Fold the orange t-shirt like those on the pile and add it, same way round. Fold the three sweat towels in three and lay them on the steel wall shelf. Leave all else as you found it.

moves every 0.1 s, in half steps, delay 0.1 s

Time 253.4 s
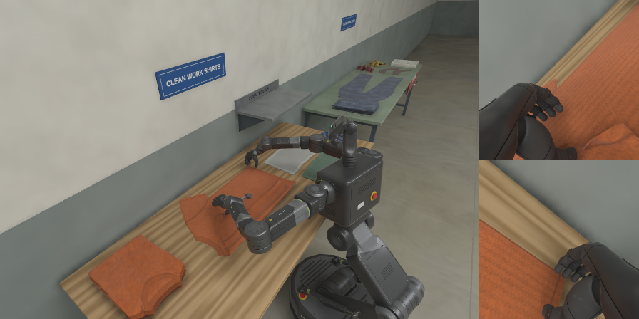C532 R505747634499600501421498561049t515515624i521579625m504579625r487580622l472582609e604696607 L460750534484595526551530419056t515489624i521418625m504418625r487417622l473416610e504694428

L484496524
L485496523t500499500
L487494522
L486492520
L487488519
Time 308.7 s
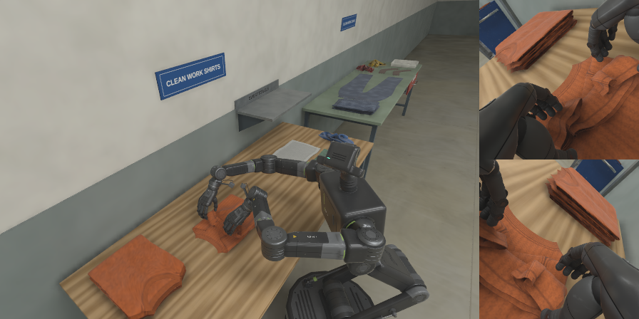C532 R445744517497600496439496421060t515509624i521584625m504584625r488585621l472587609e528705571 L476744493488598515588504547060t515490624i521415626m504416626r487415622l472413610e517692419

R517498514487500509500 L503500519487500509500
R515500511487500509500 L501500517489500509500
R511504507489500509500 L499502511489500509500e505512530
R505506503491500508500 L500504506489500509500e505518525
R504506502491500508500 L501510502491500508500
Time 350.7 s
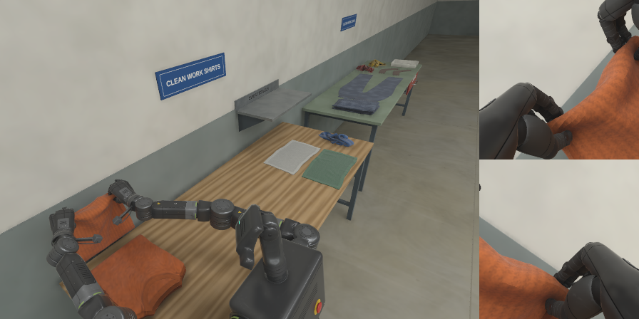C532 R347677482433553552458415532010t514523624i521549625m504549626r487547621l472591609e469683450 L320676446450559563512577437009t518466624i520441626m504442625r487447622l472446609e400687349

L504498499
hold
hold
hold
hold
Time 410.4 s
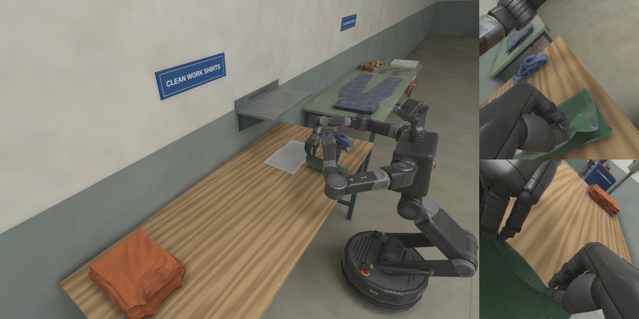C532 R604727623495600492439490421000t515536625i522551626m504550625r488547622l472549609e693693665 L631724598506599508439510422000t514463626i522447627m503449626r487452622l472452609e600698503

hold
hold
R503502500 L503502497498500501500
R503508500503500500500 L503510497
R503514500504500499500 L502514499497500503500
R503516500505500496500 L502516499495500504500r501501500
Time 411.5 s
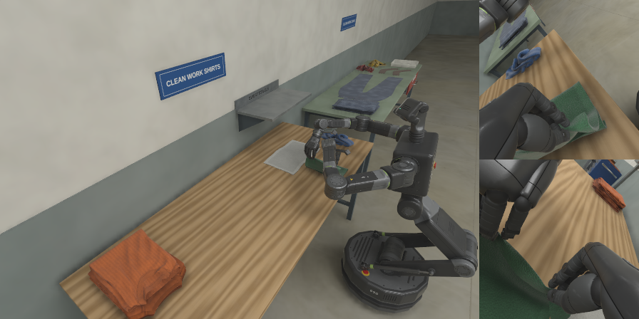C532 R604732624497600496439495421000t515536625i522551626m504550625r488547622l472549609e693695664 L631731598503600504438505421000t514463626i522447627m503449626r487452622l472452609e600698504

R517518520503500497500 L520520520495498504500
R522516526504500499500 L523520527
R526516530504500499500 L526520530497500503500
R524518532 L526520530
R523518530 L526520530498500501500
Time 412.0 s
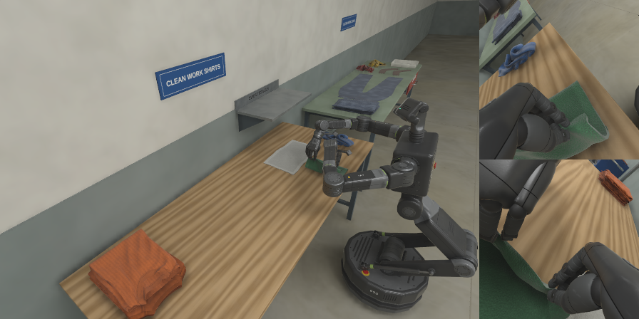C532 R608737628500600499439499421000t515536625i522551626m504550625r488547622l472549609e696696667 L635736602501600501439501421000t514463626i522447627m503449626r487452622l472452609e599700512

R522518529e521508516 L525522529
R523518527e521506516 L526522528
R523518527 L525522526
R522520526 L523520527
R522518526 L522520526
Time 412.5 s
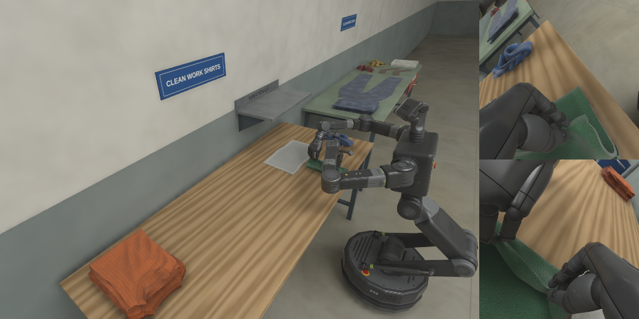C532 R614743637500600500439500421000t515536625i522551626m504550625r488547622l472549609e702699671 L641742611500600500438500421000t514463626i522447627m503449626r487452622l472452609e600702521

R521516524 L522518526
R519514523 L521516522e505504527
R517514520 L520514520
R514512517 L517512517
R512510514 L516510515
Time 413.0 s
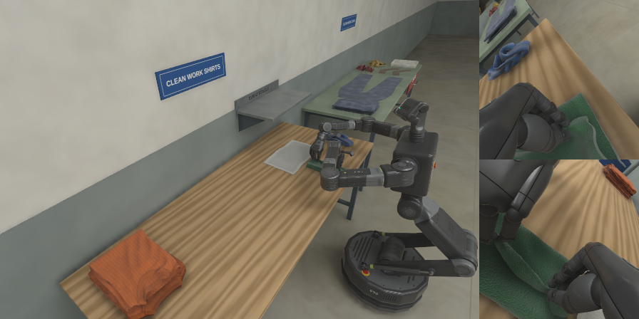C532 R619747643500600500439500421000t515536625i522551626m504550625r488547622l472549609e708702674 L646747617500600500439500421000t514463626i522447627m503449626r487452622l472452609e601704528

R508504509
L504502502
L502500499
hold
hold
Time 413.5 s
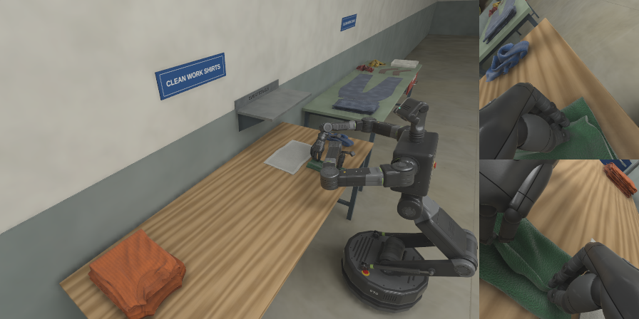C532 R620749645500600500439500421000t515536625i522551626m504550625r488547622l472549609e709703675 L648749619500600500439500421000t514463626i522447627m503449626r487452622l472452609e602705530

R503500500t500512497i499495499m500501500r500503500l500502500 L503500500t502488496i499506498m501502498r500499500l500497501
R504502502t500500499i500507501m500510501r499511501l498510501 L504502502t501500499i499495500m500492500r500492500l498489501
R504502505t500488499i499517501m500518501r499519501l499522501 L505504503t501513499i499483500m500483500r500482500l498477501
R503500503t500482499i499519500m500521501r500521500l500523500 L505502503t501518499i499481499m500478500r500479500l500476500
R504500502t500483500i499518499m500516500r501514499l501514499 L505500503t500518499i499483499m500485499l501484499
R507498502t500491500r501509499l501508499 L504498505t500509499i500492499m500492499r500491499l502492499
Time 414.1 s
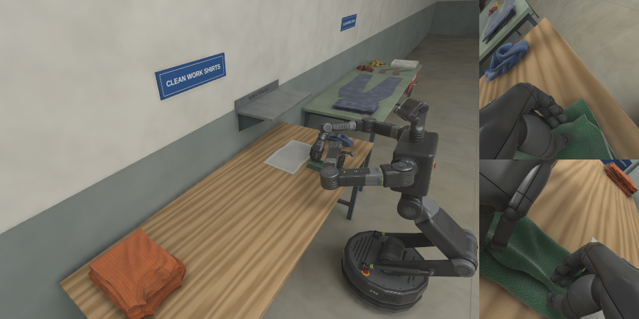C532 R621750646500600500439500421022t515528625i521565627m504566626r487564623l471568611e710703675 L649750620500600500439500421023t515472625i521434626m504434626r487436622l470432611e602706531

R505498503i500504499r500506499l501504499 L504498505t500503500r500494499
R505498503 L505498503
R505498503 L505498503
R507498505 L505498503
R507498505 L504498505
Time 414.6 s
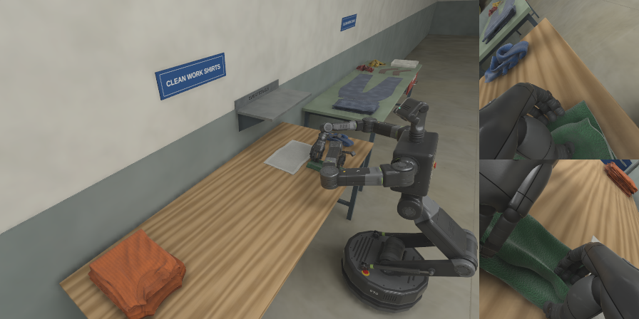C532 R622750647500600500439500421040t515519625i521574625m504575625r487574621l472576609e711703676 L650750621500600500439500421040t515481624i521426626m504426625r487425621l472424610e602706533

R507498505 L505498506
R505498503 L507498505
R505496503 L507496505
R504482502 L504486502
R503468500 L503472500
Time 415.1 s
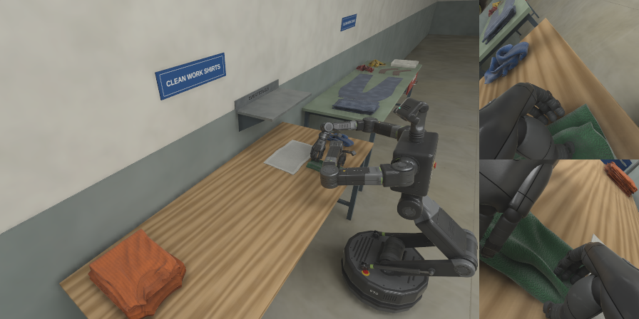C532 R623750649500600500439500421040t515519625i521574625m504575625r487575621l472576609e712704676 L651750623500600500439500421040t515481625i521426626m504426625r487425621l472424610e603706535

R502460499e496476501 L502464499
R502460499 L500462497
R503460500502504499500 L498460494
R506458500500506500500 L497460490500498500500
R508456501500508500500 L494458487500494500500
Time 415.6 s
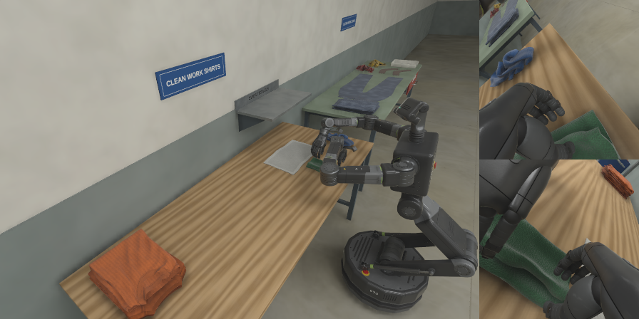C532 R624742649500600500439500421040t515519625i521574625m504575625r487575621l472576609e713699677 L651743623500600500439500421040t515481625i521426626m504426625r487425621l472424610e602702535

R510458502500512500500 L492458481500494500500e493472482
R513462502500516500500 L488460476500492500500
R515464503500518500500 L484464472500490500500
R517468504500520500500 L484468469500490500500
R517476504500520500500 L483474467500490500500
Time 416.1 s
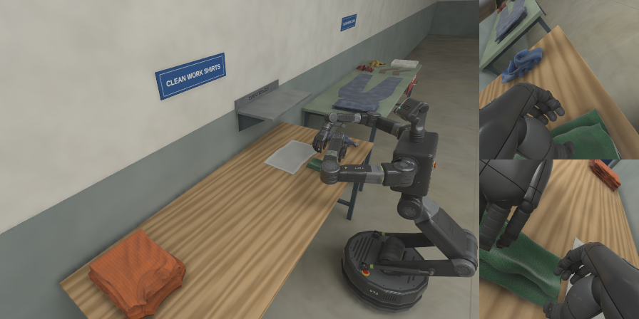C532 R626732650500600500429500429040t515519625i521574625m504575625r487575621l472576609e717694679 L648732618500600500444500417040t515481625i521426626m504426625r487425621l472424610e601696530

R517482504500522500500e525482510 L483480467500490500500
R517488504500520500500 L483486467500490500500
R517492504500518500500 L485490470500490500500
R513494502500516500500 L489494475500492500500
R508496501 L493496485
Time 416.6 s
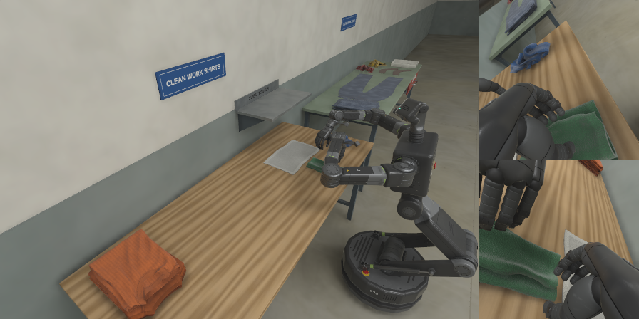C532 R630728651500600500418500443040t515519625i521574625m504575625r487575621l472576609e724691682 L643728610500600500452500412040t515481625i521426626m504426625r487425621l472424610e599694520

hold
hold
L502498499
hold
R503498495500504500500t500496500i500505500m500504500r500505500l500505500 L496496493
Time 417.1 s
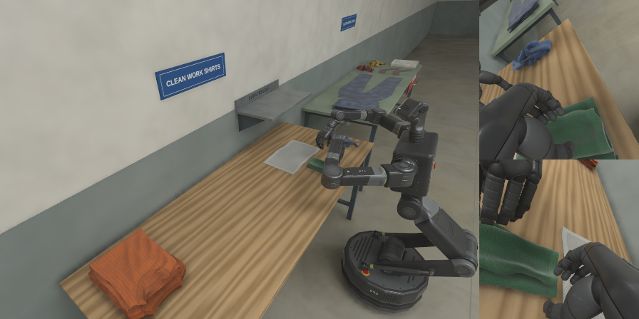C532 R631728652500600500415500447040t515519625i521574625m504575625r487575621l472576609e725690682 L642727609500600500453500412040t515481625i521426626m504426625r487425621l472424610e599694518

R508498491500510500500t500493500i500508500m500507500r500508500l501505500 L487494482500502500500
R512498490500516500500l501505500 L478490471
R512498487500520500500l500504500 L472488464500504500500
R514498485500524500500 L465488459500506500500e502496453
R513500484500526500500 L460490456500506500500
